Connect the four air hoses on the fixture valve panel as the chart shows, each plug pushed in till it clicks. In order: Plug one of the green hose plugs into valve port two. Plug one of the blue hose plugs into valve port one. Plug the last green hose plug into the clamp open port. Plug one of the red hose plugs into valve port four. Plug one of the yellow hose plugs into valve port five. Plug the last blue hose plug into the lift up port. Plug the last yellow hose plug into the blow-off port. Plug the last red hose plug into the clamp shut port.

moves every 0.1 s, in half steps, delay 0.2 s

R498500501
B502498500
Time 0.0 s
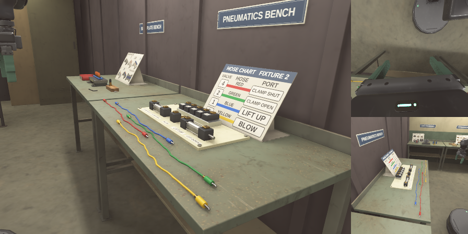C517 R380531426500600500433500574110e300434451

B508494500
B517488500
B525482499
B532476499
B539471499
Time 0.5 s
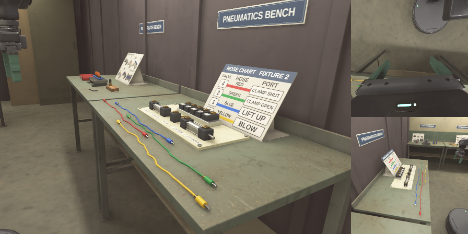C517 R385531427500600500433500574110e304434451

B545467500
B549464500
B552461499
B554459499
B555459499
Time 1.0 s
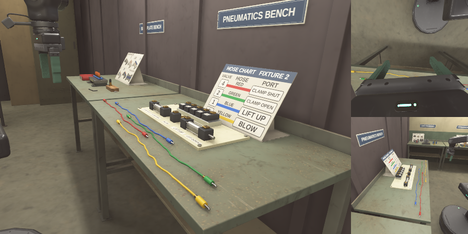C517 R418531430500600500433500574110e338434455

B555460499
B553461499
B550462499
B546465499
B541470499
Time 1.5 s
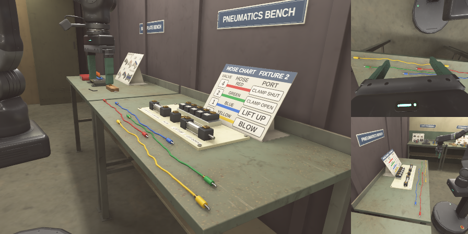C517 R454532433500600500433500575110e373434458

B535475500
B527480500
B519486500
B511492499
hold
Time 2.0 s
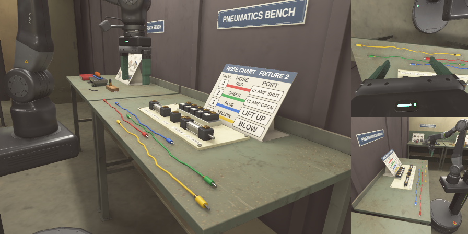C517 R475532434500600500433500575110e394434460

hold
hold
hold
hold
R498498501
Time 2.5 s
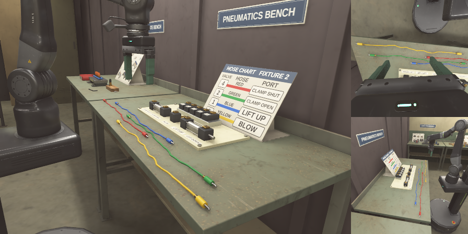C517 R476531434500600500434500575110e396434460

hold
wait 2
R493510515497508502460
R488522531493518507460
R482534547491530511460
R477540558490538514500
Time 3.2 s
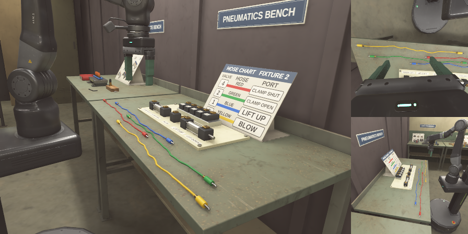C517 R475533436498600499437500577110e396434460

R471544570491542519500
R468544576491546521460
R469544581493548522460
R469544581496548522477
R467542582497548524500
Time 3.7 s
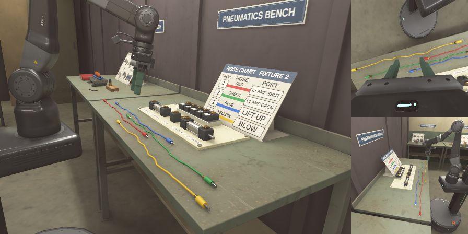C517 R469544453481598493470501595045e402435464

R468540586499548523500
R469540588502548523500
R469538588505548524500
R471538587506548523500
R472536588508548521500
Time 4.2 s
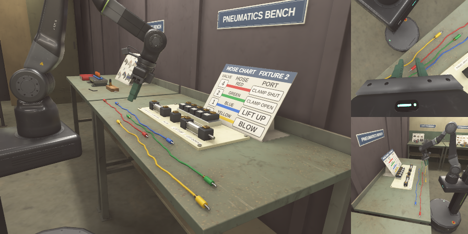C517 R460557478458590507518501598032e416440473

R473536590511548522500
R473536590512548521500
R473536590514550520500
R476536591517550517500
R479536591519550516500
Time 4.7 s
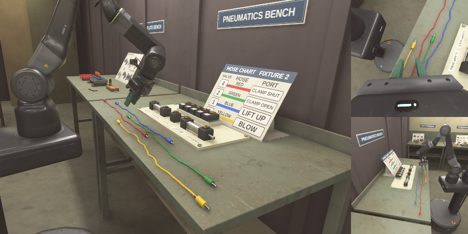C517 R453567502450579535558501581032e426446478

R479536588518548514500
R484534578518542512500
R486530564516536508500
R491526546511524505500
R494520529
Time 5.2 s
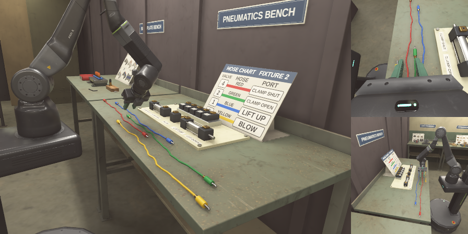C517 R448576523459567562583501555032e433450482

R498512514
R498504504502502499500
hold
hold
hold
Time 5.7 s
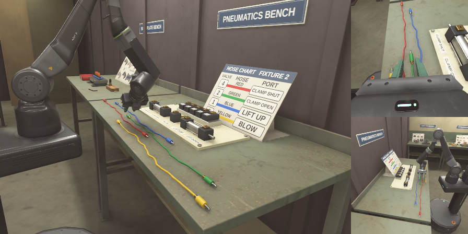C517 R447580528463564567588501548032e437454485

hold
R497498500
R497496500
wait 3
R495506511500498500500
R492516523500496500500
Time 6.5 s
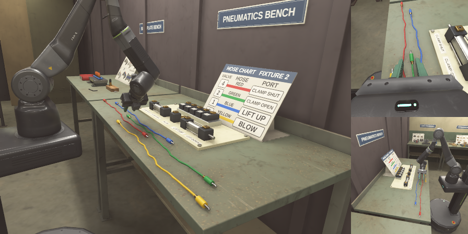C517 R447580528463564567588500548032e436453485

R487530534499496498500
R487540536499496498500
R488536528
R492528516
R493518505
